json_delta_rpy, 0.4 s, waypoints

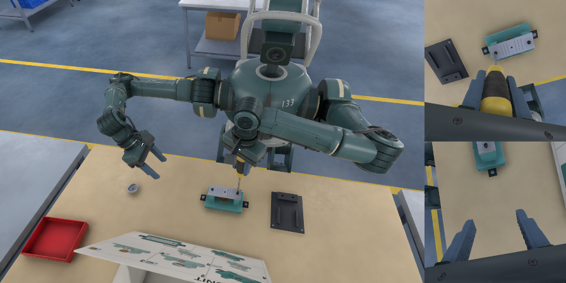R 325 -321 148, 0 51 -86, 100 1 0, 60. L 328 -56 214, 0 1 -100, -52 -85 -1, 29. Base. Camera 758 -59 790, -66 -13 -74, -18 98 -1

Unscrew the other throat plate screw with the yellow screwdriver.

{"right": {"position": {"x": 0.0, "y": 0.2, "z": -0.6}, "rotation": {"roll": -0.3, "pitch": -0.3, "yaw": 0.0}}, "left": {"position": {"x": 0.9, "y": 0.8, "z": -1.7}, "rotation": {"roll": -0.5, "pitch": 0.3, "yaw": -29.5}, "grip": 0.00}}
